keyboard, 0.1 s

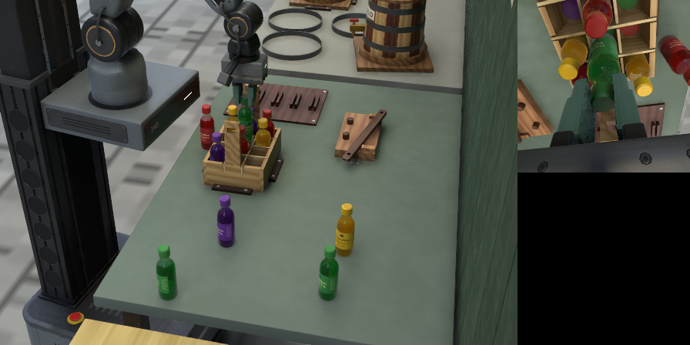R -37 814 1509, 0 100 0, -97 0 24, 20. Base. Camera 993, 0 56 83, 100 1 0

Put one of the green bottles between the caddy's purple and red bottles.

> f13 x5
